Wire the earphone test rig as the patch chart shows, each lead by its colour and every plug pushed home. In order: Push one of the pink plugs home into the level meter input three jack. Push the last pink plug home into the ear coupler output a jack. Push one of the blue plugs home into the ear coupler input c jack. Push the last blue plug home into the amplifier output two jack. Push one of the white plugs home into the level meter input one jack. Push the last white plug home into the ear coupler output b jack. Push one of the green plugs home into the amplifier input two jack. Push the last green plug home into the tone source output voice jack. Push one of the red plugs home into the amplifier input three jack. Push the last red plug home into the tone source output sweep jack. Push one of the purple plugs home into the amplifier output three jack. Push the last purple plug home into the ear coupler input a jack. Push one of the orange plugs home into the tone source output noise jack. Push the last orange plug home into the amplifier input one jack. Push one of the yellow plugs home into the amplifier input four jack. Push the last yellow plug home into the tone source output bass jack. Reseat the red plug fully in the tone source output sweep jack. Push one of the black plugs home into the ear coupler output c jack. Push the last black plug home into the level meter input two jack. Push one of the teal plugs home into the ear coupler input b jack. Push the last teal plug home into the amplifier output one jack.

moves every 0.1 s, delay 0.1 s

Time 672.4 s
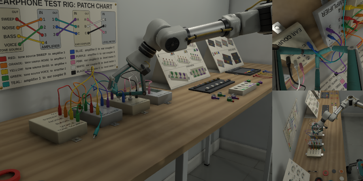C514 R476568490441581509421441513011t500484665i509504666m491504666e610497482

hold
hold
hold
hold
hold
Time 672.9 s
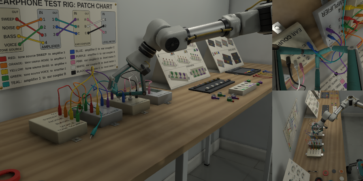C514 R476568490441581509421441513011t500484665i509504666m491504666e610497482

hold
hold
hold
hold
hold
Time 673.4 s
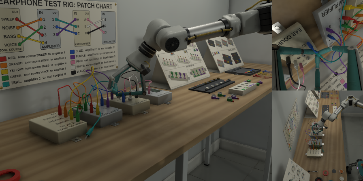C514 R476568490441581509421441513011t500484665i509504666m491504666e610497482

hold
hold
hold
hold
hold
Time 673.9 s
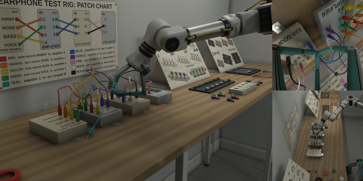C514 R476568490441581509421441513011t500484665i509504666m491504666e610497482

hold
hold
hold
hold
hold
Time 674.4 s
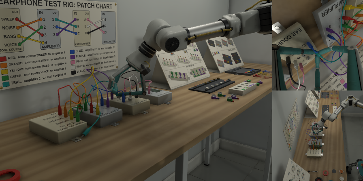C514 R476568490441581509421441513011t500484665i509504666m491504666e610497482

hold
hold
hold
hold
hold
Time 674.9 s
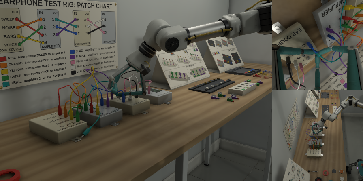C514 R476568490441581509421441513011t500484665i509504666m491504666e610497482

hold
hold
hold
hold
hold
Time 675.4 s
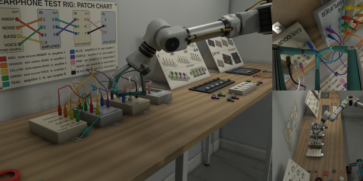C514 R476568490441581509421441513011t500484665i509504666m491504666e610497482

hold
hold
hold
hold
hold
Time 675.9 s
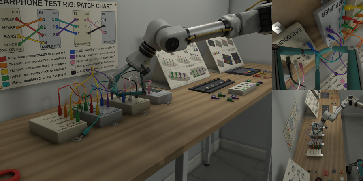C514 R476568490441581509421441513011t500484665i509504666m491504666e610497482

hold
hold
hold
hold
hold
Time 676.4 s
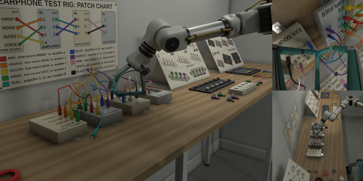C514 R476568490441581509421441513011t500484665i509504666m491504666e610497482

hold
hold
hold
hold
hold
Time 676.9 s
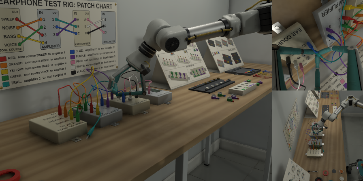C514 R476568490441581509421441513011t500484665i509504666m491504666e610497482

hold
hold
R498499499
R496500499
R494502500
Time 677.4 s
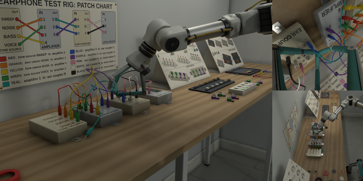C514 R476568490441581509421441513011t500484665i509504666m491504666e610497482

R493504500501500501500
R495505500
R498506499
R501505499
R504504498
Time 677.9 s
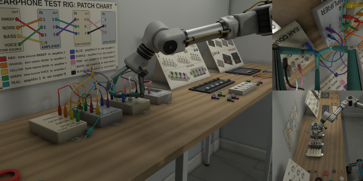C514 R475569491441580510421440512011t500484666i509504665m491504666e609498482

R506504498
R508503497
R508503497
R507504498
R505506498t500510494i484492492m516492491
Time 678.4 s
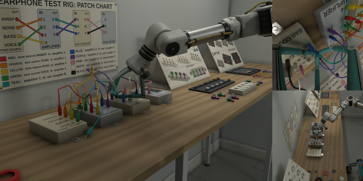C514 R476570490440580510421440512009t500487665i509504665m491503665e611499482

R504509498
R503509498
R503509499
hold
hold
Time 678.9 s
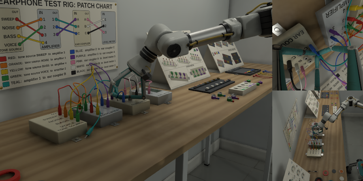C514 R477571490440580510421439512007t500490664i509504665m491503665e611499482

hold
R502506499
R502505499
R502504500
R503504501
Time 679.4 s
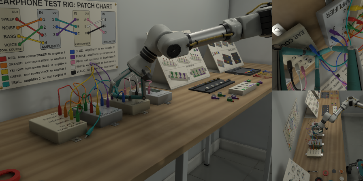C514 R477572490440580510421440512007t500490663i509504665m491503665e611499482

hold
R503504502
hold
hold
hold
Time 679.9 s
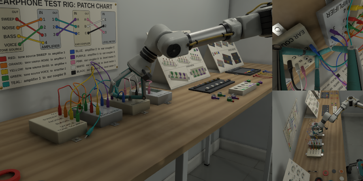C514 R477572491440580510421440512007t500490664i509504665m491503665e611499482

hold
R502504500
R502505499
R502506498
R502507498
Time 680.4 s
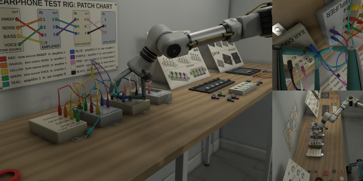C514 R477572491440580510421440512007t500490663i509504665m491503665e611500482

hold
R502507498
R502507498
hold
hold
R502506498e500499500
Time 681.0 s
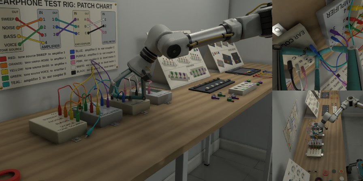C514 R477572490440580510421440512006t500490663i509504664m491503665e611500482

R502505498
R503505498
R504505498
R504506498
R504508498
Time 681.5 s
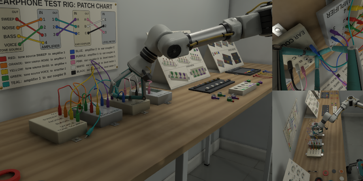C514 R477572490440580510421440512006t500490663i509504664m491503665e611499482

R504509498
R504509498
Rt500507496i484492493m517493492
hold
hold
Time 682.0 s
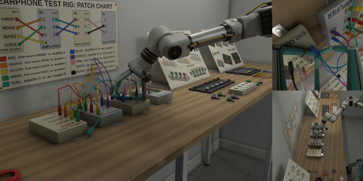C514 R477573490440580510421439512006t500491663i509504664m491503665e611499482

hold
R503505498t500503498i490495496m511496495
R503504498t500497502i499500501m502501500
R503503499t500493504i505504503m496505502
R502500499499500496500t500492504i506504503m495505502
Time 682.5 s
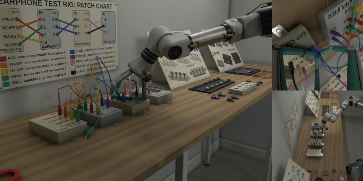C514 R478573490440580510421440512008t500490664i509505665m490504666e612499482

R501496499499500493500t500495502i506503503m495505502
R501492499498500486500t500495503i504502503m498502501
R501489498497500482500t500496502i502501501
R501487498497500481500t500497502i499500500m501499500
R501488497498500484500t500500499i498499499
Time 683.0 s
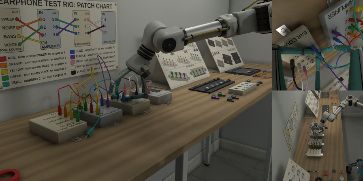C514 R479572490450586508415449514022t500483668i516509669m485509668e606495482

R501491497499500489500t500501499
hold
hold
hold
hold
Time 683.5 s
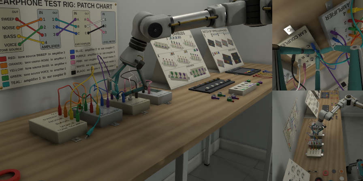C514 R480570490463593506408463514020t500483667i514508668m486508668e598491481

Rt500502500i497498500m502498500
Rt500505500i495497500m504497500
Rm504497500
Rt500505500i496497500m505498500
Rt500501500i499499499m501500499
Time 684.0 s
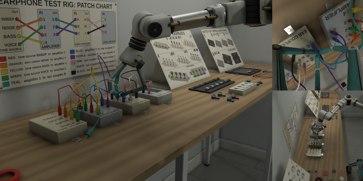C514 R480570490463593506408463514011t500487667i510506668m489506668e598491481

Rt500505497i493496496m507497496
Rt500510493i486493491m513493491
Rt500514491i481490488m518490488
Rt500511493i483491489m517491490
Rt500509495i484492490m516492491
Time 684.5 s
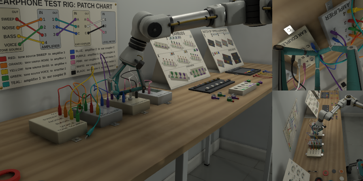C514 R480570490463593506408463514005t500493664i509504667m491504666e598491481

hold
Rt500508496i484492491
Ri485492491m515492492
R501500499
R501502499t500507496i485493491m514493492
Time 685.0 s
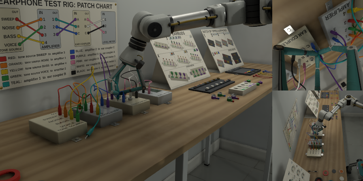C514 R480570490463593506408463514004t500493664i509504667m491504667e598491481

R501505499i486493492
R501508498t500506497m513493493
R501511498
R501513498i487493492
R502514499
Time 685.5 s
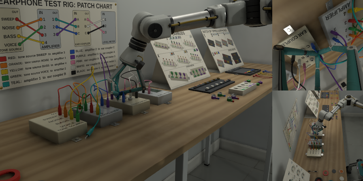C514 R480570490463593507408462514005t500494664i509504667m491505667e598491481

R502514499
R502513499t500506497i485492492m514492492
Rt500507497m515492492
Ri484491491
Rm515491491
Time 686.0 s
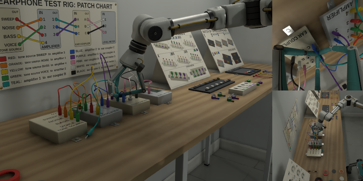C514 R480572490463593507409462514004t500495663i509505666m491505666e598492481

hold
hold
R502507498t500505499i485492494m514492494e500500500
R502505499t500495511i497499510m502499510
R502503499t500472528i518511525m482510525
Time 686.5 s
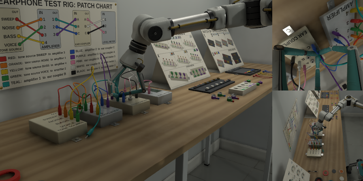C514 R480572490463593507409462514004t500495663i509505666m491505666e598492481

R501501499t500450534i537521530m463522530
R500495499t500454524i539522521m465521519
R502501498t500452516i522513508m478513508
R504504498t500453508i506504501m493504501
R505502498499500496500t500452505m499501500
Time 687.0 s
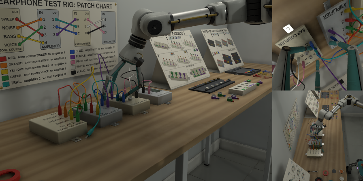C514 R479567490462592507409461514076t500476694i548528700m453527699e598489480

R504502499498500490500t500452502
R502501500497500484500t500456500
R499501500496501479500
R499499499496501477500
R497496498497500478500
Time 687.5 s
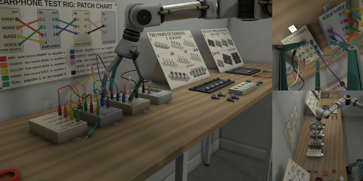C514 R480565490479598504404479515106t500433698i549528700m452528699e585485477

R497491498497500481500t500498500
R497489497498500486500t500515502e461491480
R499493497499500492500t500519502e476496488
Rt500515501e489498494
hold
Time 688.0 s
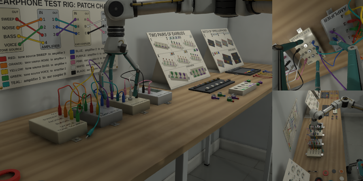C514 R481563490500600500401500516103t500437699i549528700m452528699e572483471

Rt500502500
hold
hold
R500497498i500499500
R500495498
R500493498
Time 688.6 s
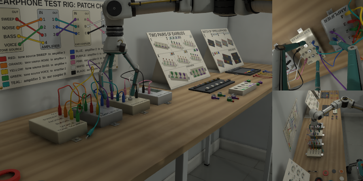C514 R481563490500600500401500516099t500444699i549528700m452528699e571482471

R500492498
R500491498
R500491498i500501500
R500491498
R500491499
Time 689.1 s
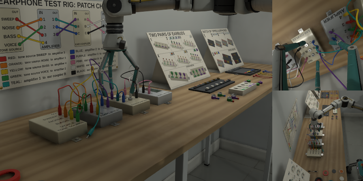C514 R480560490500600500401500516099t500444699i548527700m452528699e571481471

R501491499i500501500
R501491499
R501491498
R500491498
R500491498
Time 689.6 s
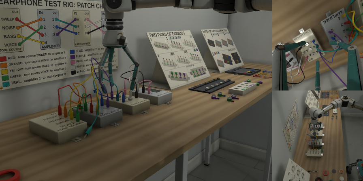C514 R481557490500600500401500516099t500444699i548528700m452528699e571480471

R500491498
R500491498
R500491498
R500491498
R500491498
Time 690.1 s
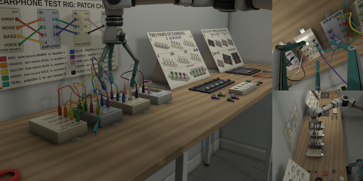C514 R481555490500600500401500516099t500444699i548528700m452528699e571479470

R500491498
R500491498
R500491499
R500491499
R501491499
